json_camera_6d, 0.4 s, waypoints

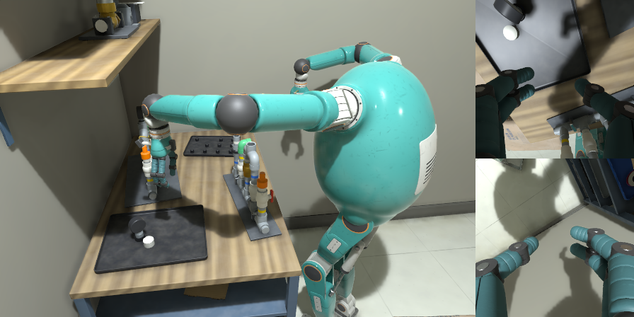R 293 -209 1585, 2 87 49, -92 -18 35, 37, tips 0 -28 145, 12 26 146, -12 26 147. L -220 59 1026, 4 86 50, 27 -49 83, 48, tips 0 33 145, 12 -32 147, -12 -32 147. Base. Camera 745, -3 -87 -49
{"right": {"position": [0.293, -0.209, 1.585], "rotation": [-0.392, 0.457, -0.798, -0.920, -0.179, 0.350], "gripper": 0.037, "thumb": [0.000, -0.028, 0.145], "index": [0.012, 0.026, 0.146], "middle": [-0.012, 0.026, 0.147]}, "left": {"position": [-0.220, 0.059, 1.026], "rotation": [-0.963, -0.100, 0.250, 0.266, -0.492, 0.829], "gripper": 0.048, "thumb": [0.000, 0.033, 0.145], "index": [0.012, -0.032, 0.147], "middle": [-0.012, -0.032, 0.147]}, "base": [0.000, 0.000, 0.000]}

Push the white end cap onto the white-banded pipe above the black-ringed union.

{"right": {"position": [0.293, -0.209, 1.585], "rotation": [-0.392, 0.457, -0.798, -0.920, -0.178, 0.350], "gripper": 0.038, "thumb": [0.000, -0.028, 0.145], "index": [0.012, 0.027, 0.147], "middle": [-0.012, 0.027, 0.147]}, "left": {"position": [-0.285, 0.205, 1.003], "rotation": [-0.901, -0.192, 0.389, 0.432, -0.462, 0.775], "gripper": 0.048, "thumb": [0.000, 0.033, 0.145], "index": [0.012, -0.032, 0.147], "middle": [-0.012, -0.032, 0.147]}, "base": [0.000, 0.000, 0.000]}
